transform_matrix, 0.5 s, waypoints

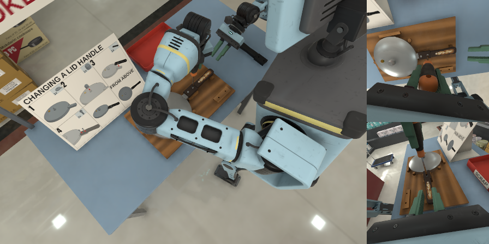R 377 -98 127, 15 83 -53, 98 -18 1, 20. L 401 41 194, -1 1 -100, -55 -84 0, 33. Base. Camera 147 487 952, 20 -29 -94, -83 -56 0
right matrix: 0.090 0.984 0.153 0.377 0.526 -0.177 0.832 -0.098 0.846 0.006 -0.533 0.127; gripper: 0.020
left matrix: 0.835 -0.550 -0.013 0.401 -0.550 -0.835 0.011 0.041 -0.017 -0.002 -1.000 0.194; gripper: 0.033
base: 0.000 0.000 0.000

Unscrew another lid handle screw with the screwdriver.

right matrix: 0.090 0.984 0.153 0.378 0.526 -0.177 0.832 -0.098 0.846 0.006 -0.533 0.127
left matrix: 0.859 0.512 -0.008 0.402 0.512 -0.859 0.004 0.044 -0.005 -0.008 -1.000 0.192; gripper: 0.000
